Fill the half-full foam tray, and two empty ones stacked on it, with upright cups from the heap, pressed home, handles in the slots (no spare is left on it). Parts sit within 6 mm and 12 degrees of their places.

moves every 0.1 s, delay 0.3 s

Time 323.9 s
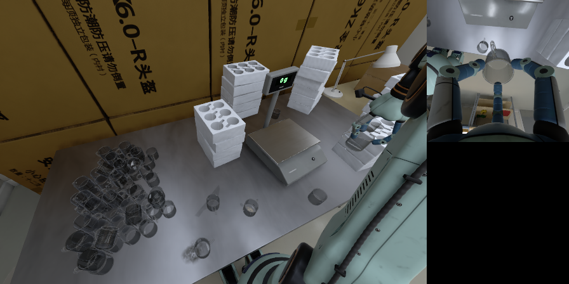C548 R630595344500600500600500505053t500466646i530517646m470517646e568518283 E478547

B500461499
B500460500
B500460500
B500461499
B500461499
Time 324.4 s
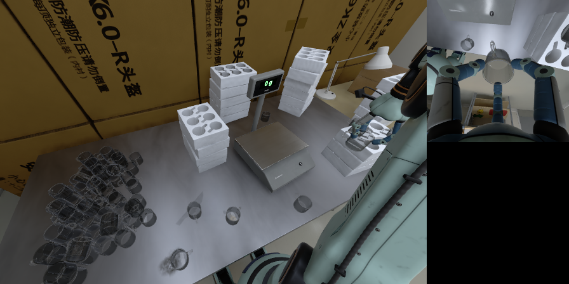C548 R630595344500600500600500505053t500466646i530517646m470517646e568518283 E478547

B500461500
B500461500
B501463500
B501464500
B500465500
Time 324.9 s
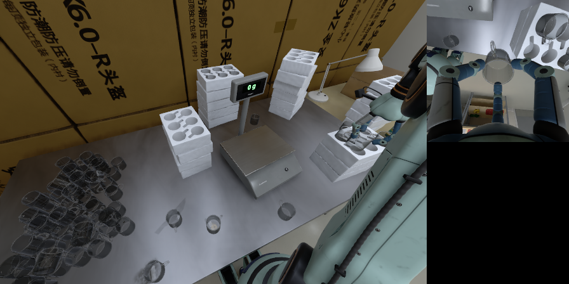C548 R630595344500600500600500505053t500466646i530517646m470517646e568518283 E478547

B500466499
B500467499
B500469500
B500471500
B500473500
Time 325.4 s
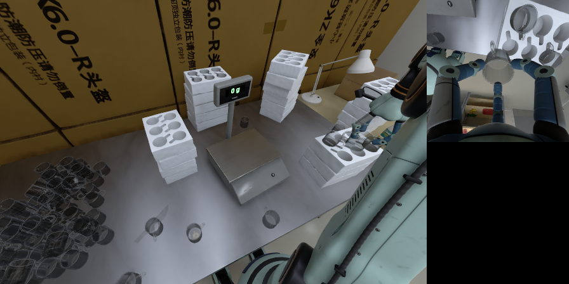C548 R630595344500600500600500505053t500466646i530517646m470517646e568518283 E478547

B500474500
B500476500
B500478499
B500481499
B501483500
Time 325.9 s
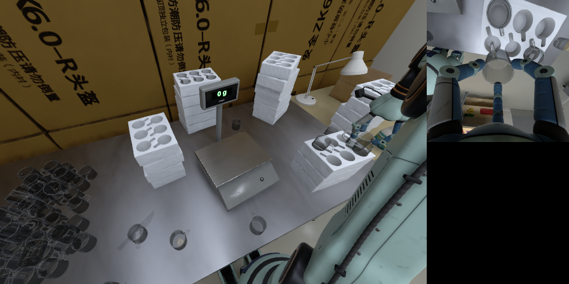C548 R630595344500600500600500505053t500466646i530517646m470517646e568518283 E478547

B501485500
B500487500
B500490500
B500493500
B500495500
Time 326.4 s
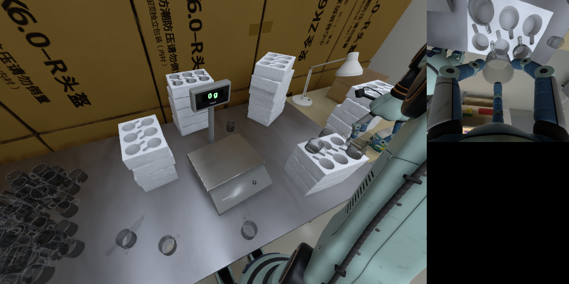C548 R630595344500600500600500505053t500466646i530517646m470517646e569518283 E478547

hold
hold
hold
R497508501
R496519503
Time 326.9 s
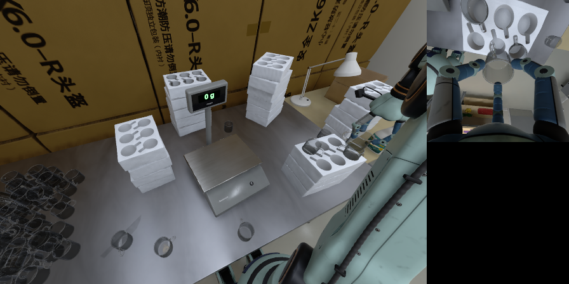C548 R630595344500600500600500505053t500466646i530517646m470517646e569518284 E478547

R497527503500499500500
R498530502
R498531500500499500500
R499529500
R500525500t500509498i489491496
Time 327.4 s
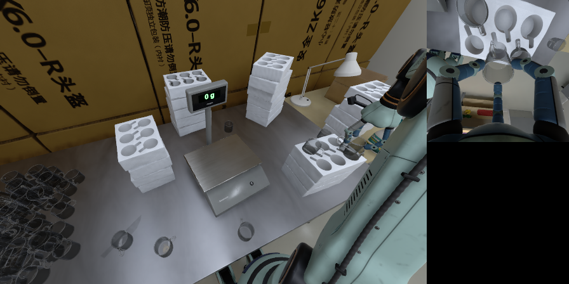C548 R629604345500600500600500505053t500466646i530517646m470517646e570519285 E478547

R500520500500500500500
R499514499
R500509500
R500505500
hold
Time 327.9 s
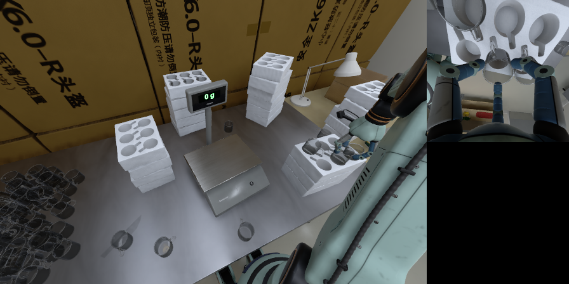C548 R629618345500600500600500506053t500466647i530517646m470517646e572521288 E478547

Ri488493496m511493496
hold
Rt500507498i491495497m508494497
Rt500502499i497498499m503498499
Rt500499500i501500500m499501500
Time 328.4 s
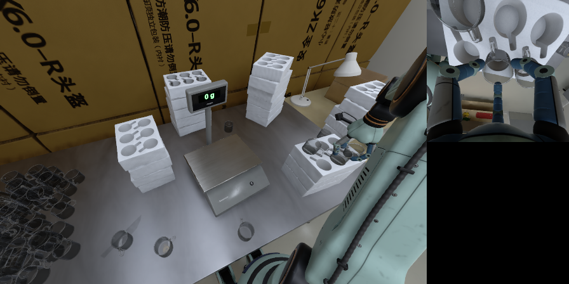C548 R629619345500600500600500506053t500466647i530517646m471517646e573522289 E478547

Rt500497500i503501500m498502500
Rt500496500i504502500m497502500
Ri503501500
Ri501501500
hold
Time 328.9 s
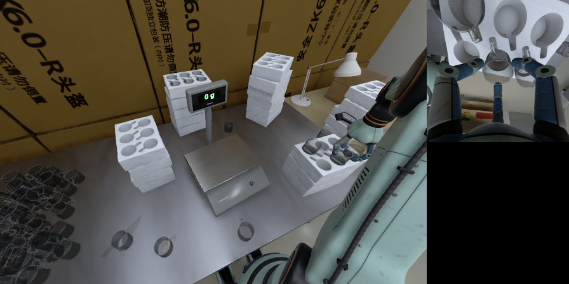C548 R629619345500600500600500506057t500463647i532518646m469518646e573522289 E478547

hold
R500499500
hold
R500499500
R500497500
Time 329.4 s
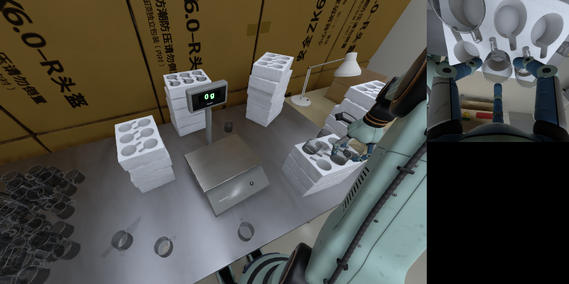C548 R629619345500600500600500506062t500460647i534519646m467519646e573522289 E478547

R500491500
R500485500
R500480500i500501500m499500500
R500478500
R500481500
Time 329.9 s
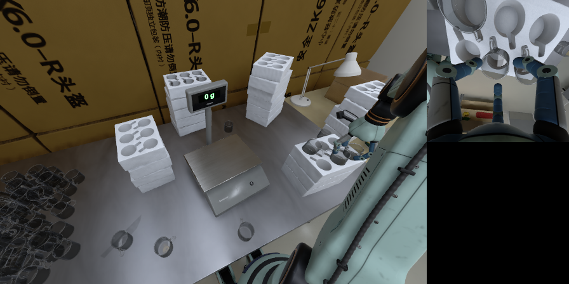C548 R629616345500600500600500506062t500461647i534519646m467519646e572521288 E478547

R500485500
R500492500
hold
hold
hold
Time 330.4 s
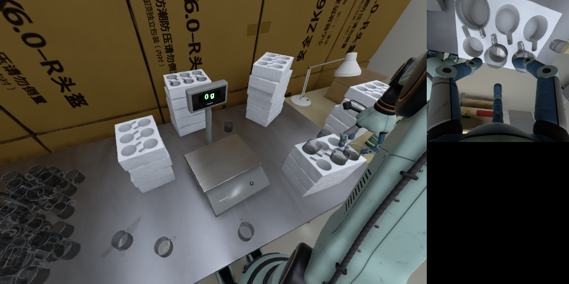C548 R628607345500600500600500506062t500461647i534520646m466519646e570520286 E478547

B500501500
B500503500
R500499500 B500506500
B500508500
B500510500
B500513500
B500515500
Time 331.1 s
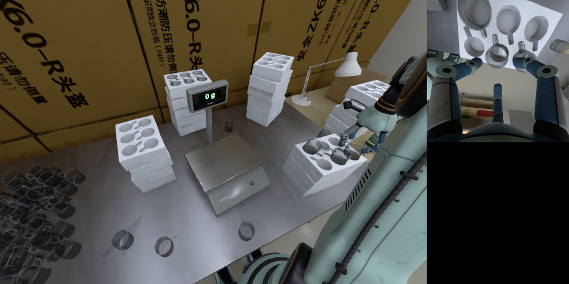C548 R628607345500600500600500506062t500461647i534520646m466519646e570520286 E478547

B500517500
B500519501
B500521501
B500523500
B500525500
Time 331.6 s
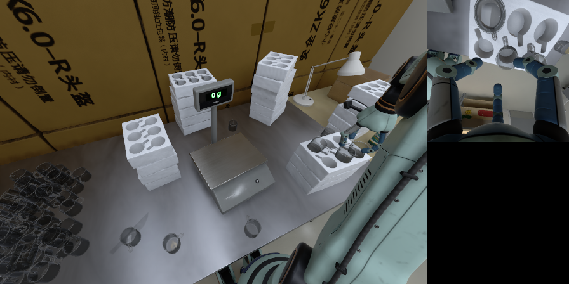C548 R629606345500600500600500506062t500461647i534520646m466519646e570520286 E478547

B500527500
B500529500
B500530501
B500531501
B500532500
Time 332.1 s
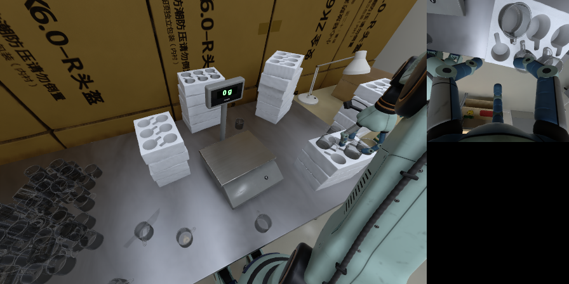C548 R629606345500600500600500506062t500461647i534520646m466519646e570520286 E478547

B500534500
B500536501
B500537501
B500538500
B500539500
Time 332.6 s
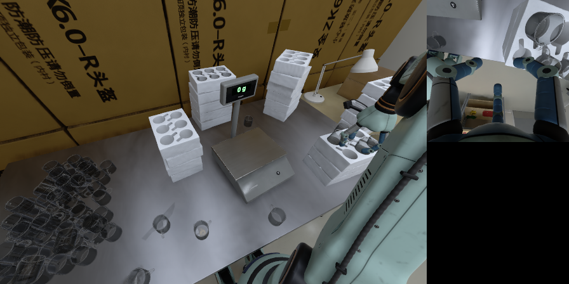C548 R628607345500600500600500506062t500461647i534520646m466519646e570520286 E478547

B500539500
B500539501
B500540501
B500540501
B500540500
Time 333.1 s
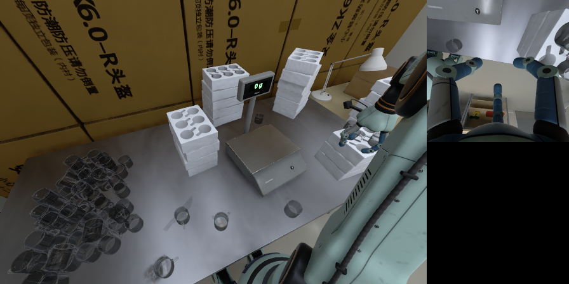C548 R629606345500600500600500506062t500461647i534520646m466519646e571520286 E478547

B499540500
B499540500
B500539501
B500539501
B500538501
